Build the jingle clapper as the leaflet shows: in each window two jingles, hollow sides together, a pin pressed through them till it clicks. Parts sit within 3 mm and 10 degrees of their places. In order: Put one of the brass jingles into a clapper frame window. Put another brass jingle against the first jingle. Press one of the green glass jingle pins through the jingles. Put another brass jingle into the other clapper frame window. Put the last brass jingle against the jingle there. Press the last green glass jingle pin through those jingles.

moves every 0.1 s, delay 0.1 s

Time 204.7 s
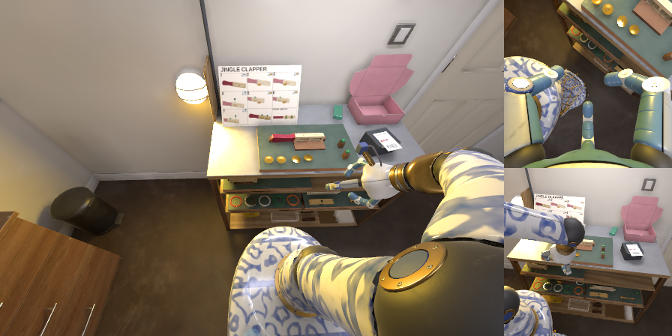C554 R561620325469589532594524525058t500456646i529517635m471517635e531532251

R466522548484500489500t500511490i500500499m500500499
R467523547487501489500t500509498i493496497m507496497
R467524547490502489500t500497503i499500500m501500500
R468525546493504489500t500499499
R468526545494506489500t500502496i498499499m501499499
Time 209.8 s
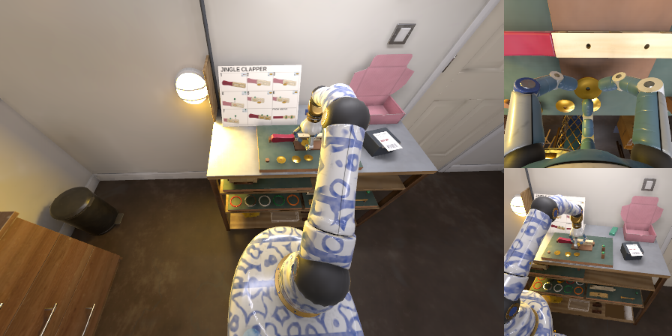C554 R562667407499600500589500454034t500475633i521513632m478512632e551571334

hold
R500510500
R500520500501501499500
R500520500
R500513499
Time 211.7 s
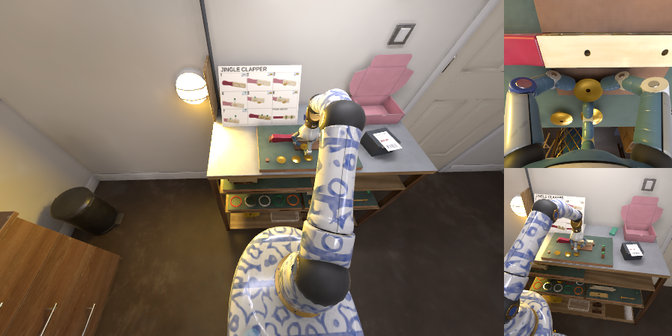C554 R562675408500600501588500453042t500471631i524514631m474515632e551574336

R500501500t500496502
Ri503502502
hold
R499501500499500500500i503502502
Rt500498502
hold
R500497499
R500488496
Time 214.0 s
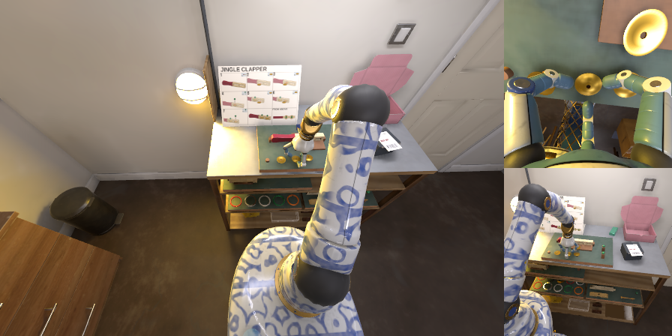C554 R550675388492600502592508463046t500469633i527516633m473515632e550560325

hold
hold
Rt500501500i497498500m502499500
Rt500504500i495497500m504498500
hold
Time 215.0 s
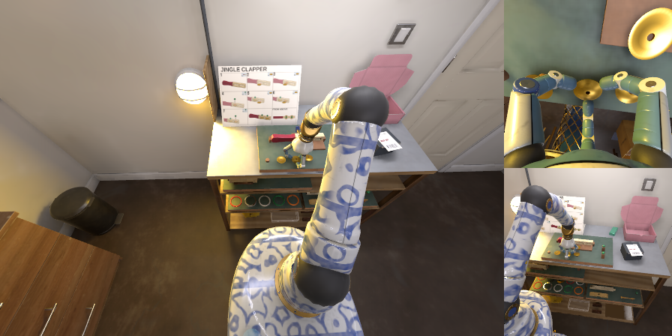C554 R550675388492600502592508463037t500473633i523513633m477513633e550560326

Rt500502499i496497498
R500496500i497498499
R501490501
R504482506
R508478512499501499500
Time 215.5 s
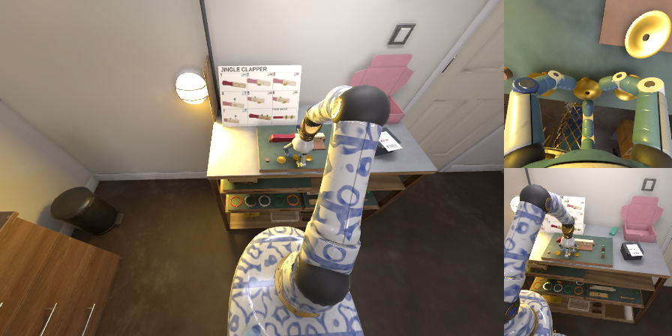C554 R550673389492600502592508463036t500473633i522513633m478513632e550559325

R516484525499504497500
R523493536498506496500
R525499538498506495500
R521501531499505496500t500502498i497497498
R512500518500503497500t500503498i496497498m503498498
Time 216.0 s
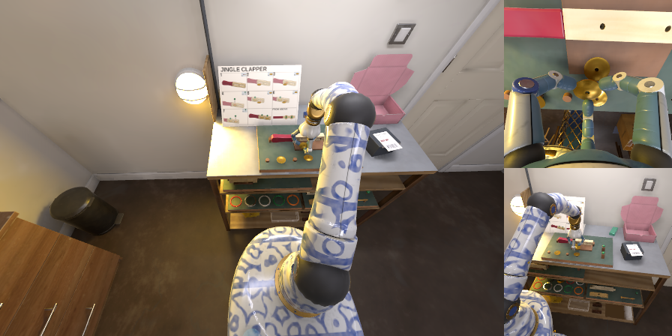C554 R561667405498600499589501454036t500473633i522513633m478513632e551570333

hold
R500500501
R499500500501500500500
R500500500
R500501500
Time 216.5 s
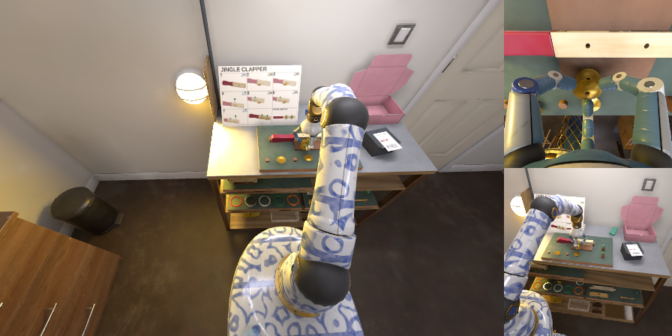C554 R562667407500600500588500453036t500473632i522513633m478513632e550571334

R500508501
R500515502501500500500
R500515501
R500511500
R500506500
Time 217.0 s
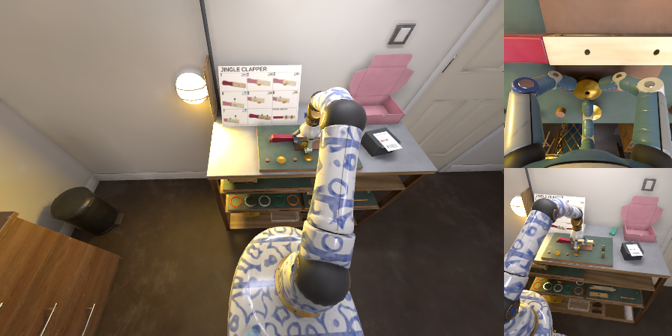C554 R562673408499600500588501453036t500473632i522513633m478513632e551574335

hold
R500500500
Ri497497499m503499499
Rt500502500i498498499
Rt500501500i499499500m501500500
Rt500499500i500501500m499500500
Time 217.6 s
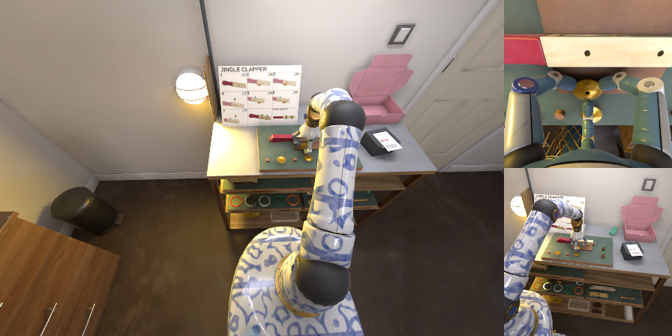C554 R562674408500600501588501453036t500473632i522513633m478513632e551574336

Rt500499500i501501500m499501500
Rt500498499i502501499m498501500
Rt500497499i503501499m497502500
Rt500497500m496502501
Ri502501500m496502500
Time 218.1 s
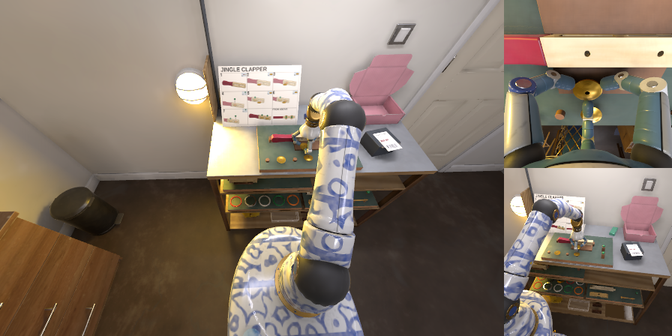C554 R562674408500600501588501453041t500470632i524514632m476514632e551574336

R500498500i502501500m498501500
R500489500m499501500
R500480500
R500484499
hold
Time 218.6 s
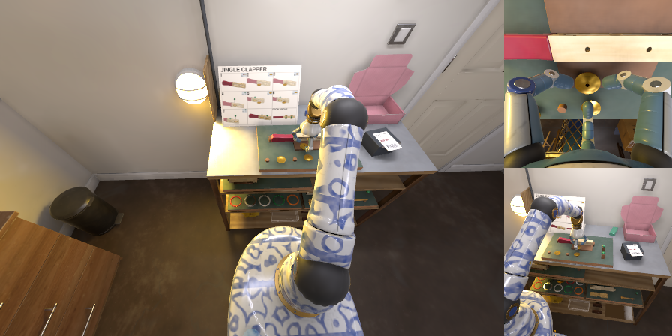C554 R562668408500600501588501453046t500469632i526515632m473515632e550572335

hold
hold
R500500499501496499500t500501500i498499500m502499500
R500500498503491498500t500507500i493496500m506496500
R500500497506487497500t500511500i490494500m510494500
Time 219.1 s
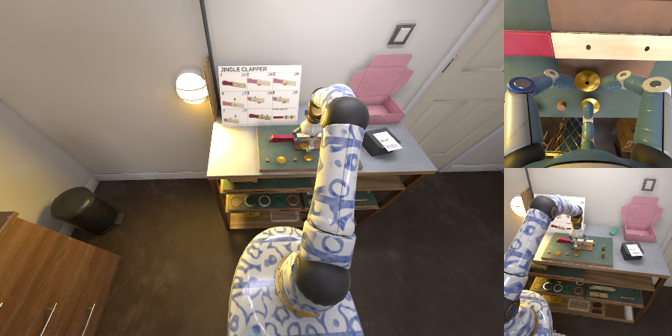C554 R562668407501600503591500459042t500471632i525514632m475515632e550570333

R500500496507485496500t500511500i490494500m510494500e503485489
R500499495507484496500t500500499i499499499m501499499
R500500496507484496500t500504497i493496495m507496496
R499500496507484496500t500501500i497499500m503498500
R499500496506483496500i497498501m503499501
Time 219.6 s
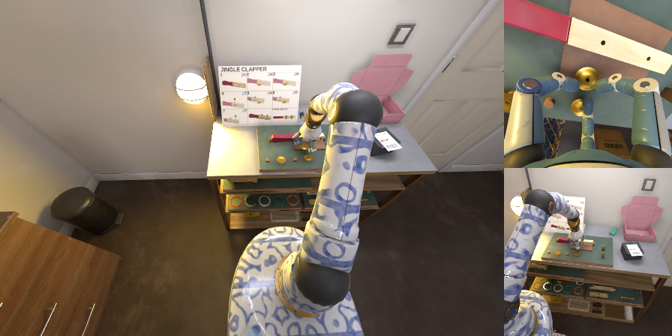C554 R562668406505598517599497487020t500480631i514508630m485509630e551562327

R500500495506483497500t500502502i500500503m501500503
R500501495507484497500t500502499i498499499m502499499
R500500496507484496500t500507496i490494494m510494494
R500500496507484496500t500501500i499499500m501499500
R500500496507484497500t500503499i495497498m505497498
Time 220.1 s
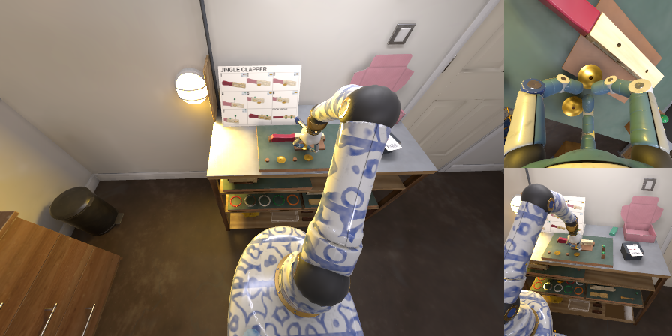C554 R562668404505595531598489517008t500485630i509505629m491505629e554557322

R501501495507483497500t500498503i505503504m495503504
R500500496507483496500
R500501496506484496500
R500501496506486497500
R501500497505489498500
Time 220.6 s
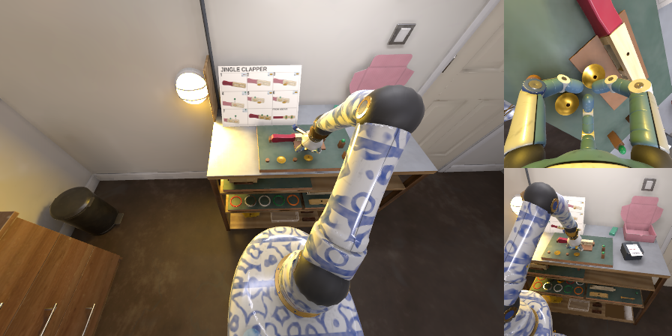C554 R562669402501591542589480542016t500483632i513508633m487508633e559555318

R501500499503494499500
R500500500
hold
hold
Ri494496501
Ri511506506
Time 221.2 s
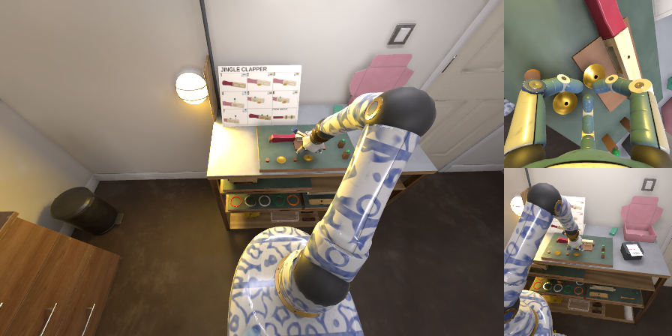C554 R562669402499589545585477547016t500483633i514508633m486508633e562555316

Ri513507506
Ri513508506
Ri513508505
Ri514508504
Ri514508503
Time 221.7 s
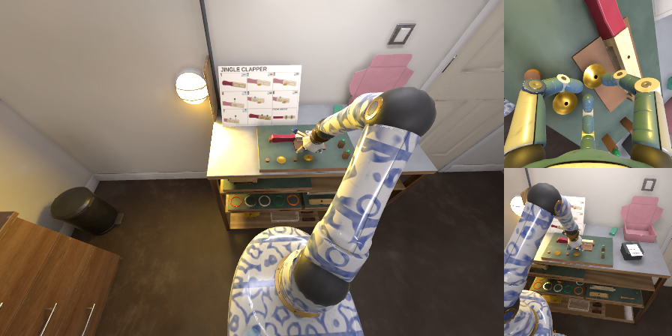C554 R562669402499589545585477547029t500483633i530517642m486508633e562555316

Ri514508502
Ri515508501
Ri515509500
Ri515509499
Ri512507499
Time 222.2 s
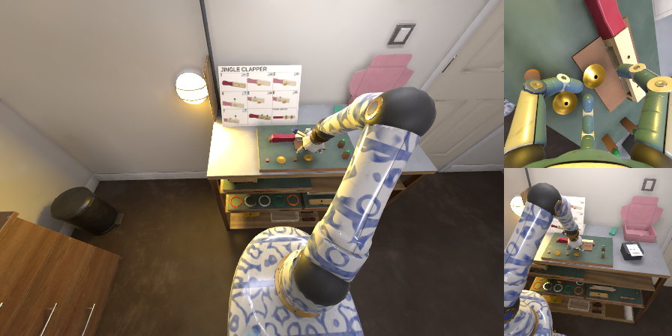C554 R562669402499589545585477547044t500483633i549528644m486508633e562555316

Ri510506499
R500502500i507504500
R501505500i506503500
R501507501i505503500
R501507501i505503500
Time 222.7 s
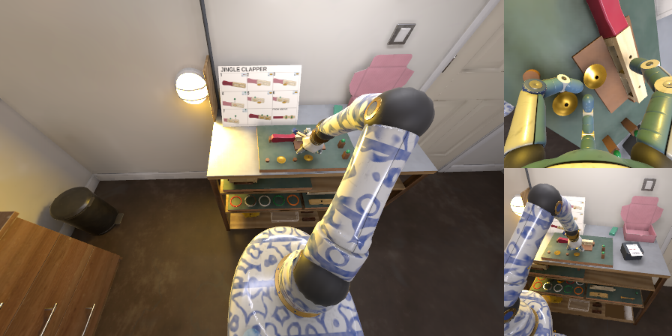C554 R563670402499589545585477547055t500483633i563536643m486508633e562556317

R500507501499499500500i505503500
R500505502i505503500
R500503505499500500500i505503500
R500501508499500500500i505503499
R500500511497500500500i505503499
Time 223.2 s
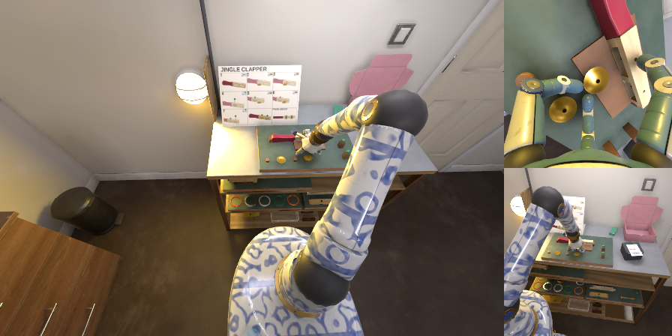C554 R563673404498590544585478548061t500483633i571541643m486508633e563559320

R500500513496500500500i506503498
R499501514496500500500i505503499
R499500514496500500500i505503498
R499500513496500500500i505503498
R499500510497500500500i505503498
